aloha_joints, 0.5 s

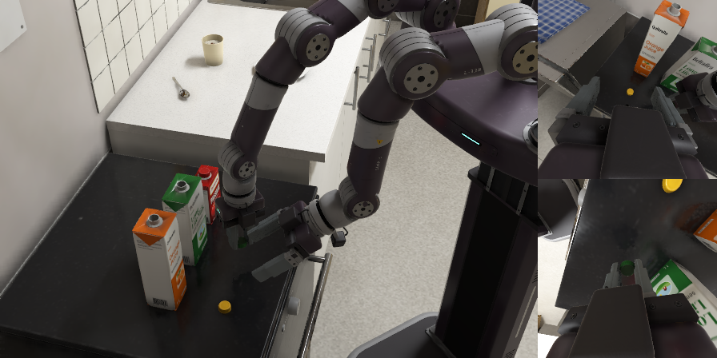R joints -1 66 34 54 -1 25 -85, 512 -187 69, 1 -1 -100, 100 -5 1, 26. L joints -24 54 33 87 0 -49 0, 554 -27 191, 75 -33 -57, -40 -91 0, 94. Torso joints 942. Camera 957 729 1092, -38 -67 -64, -87 50 -1
[-0.412, 0.940, 0.574, 1.519, -0.005, -0.861, 0.001, 1.00, -0.010, 1.145, 0.591, 0.947, -0.019, 0.442, -1.491, 0.28, 0.942]

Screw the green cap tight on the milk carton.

[-0.412, 0.940, 0.574, 1.518, -0.005, -0.860, 0.001, 1.00, 0.003, 0.824, 0.766, 1.186, -0.082, 0.109, -1.685, 0.18, 0.942]
